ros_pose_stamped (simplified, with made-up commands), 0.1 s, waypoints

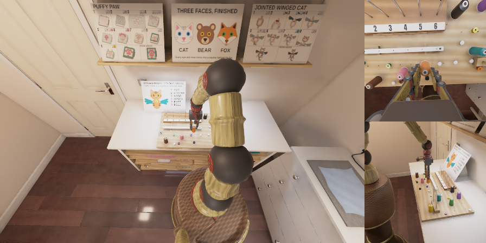R 474 -210 1009, -1 0 -100, -51 -86 1, 28. Base. Camera 41 151 1810, 52 -30 -80, -50 -87 0
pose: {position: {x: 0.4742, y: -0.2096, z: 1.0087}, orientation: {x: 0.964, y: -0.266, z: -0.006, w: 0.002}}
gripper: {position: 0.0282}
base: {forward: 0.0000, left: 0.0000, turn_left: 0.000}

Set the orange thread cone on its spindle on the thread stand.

pose: {position: {x: 0.5623, y: -0.1722, z: 1.0323}, orientation: {x: 0.964, y: -0.265, z: -0.004, w: 0.000}}
gripper: {position: 0.0004}
base: {forward: 0.0003, left: -0.0001, turn_left: 0.001}
